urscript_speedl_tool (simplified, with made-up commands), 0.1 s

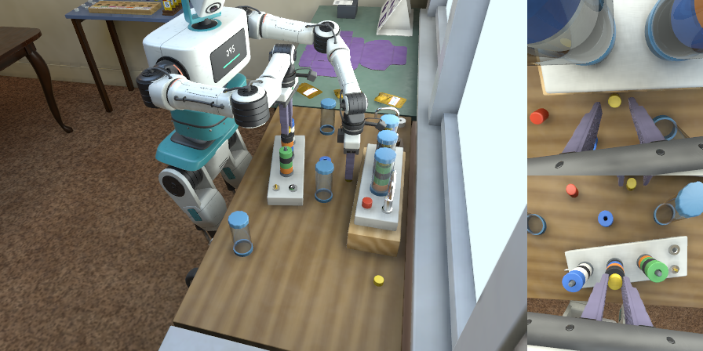R 21 777 1126, 0 100 0, -36 0 -93, 25. L 223 902 1035, 0 100 0, -19 0 -98, 50. Base. Camera 946, -5 66 75, 100 7 0

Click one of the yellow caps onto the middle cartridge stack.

right: speedl(in_tool([0.004, -0.001, 0.039, 0.00, 0.00, 0.00]), a=5)
right: rq_move(255)
left: speedl(in_tool([0.000, 0.000, 0.000, 0.00, 0.00, 0.00]), a=5)
left: rq_move(156)
set_base([0.000, 0.000, 0.00])
